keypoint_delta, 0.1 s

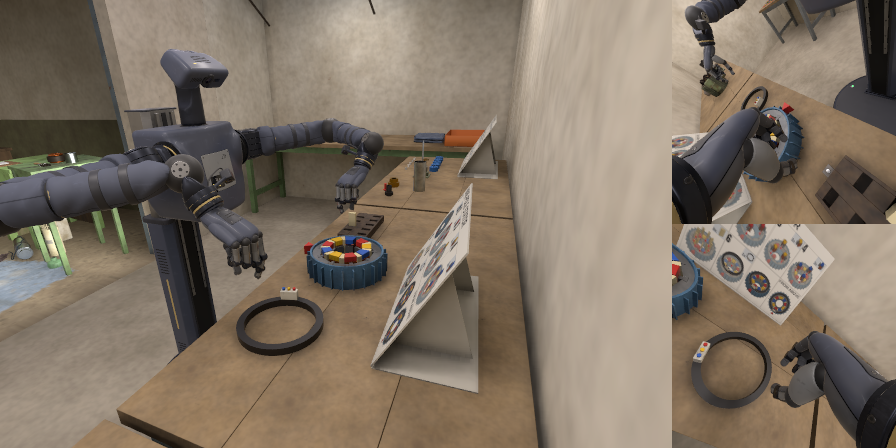R -190 339 635, 0 100 0, 93 0 -37, 18, tips 15 23 124, 15 70 126, 7 44 74, -10 41 66, -21 39 59. L 22 365 1087, -2 100 -5, 70 5 71, 18, tips 15 -24 124, 15 -70 126, 7 -44 74, -10 -40 66, -21 -39 60. Base. Camera 505, -1 36 93, 100 4 0

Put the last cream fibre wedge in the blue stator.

R501499500503500498495500501t500501500i500499500m500500500r500500499l500500499 L508501533500500495494501518t500500500i500500500m499500499r500500500l500500500 B500500500
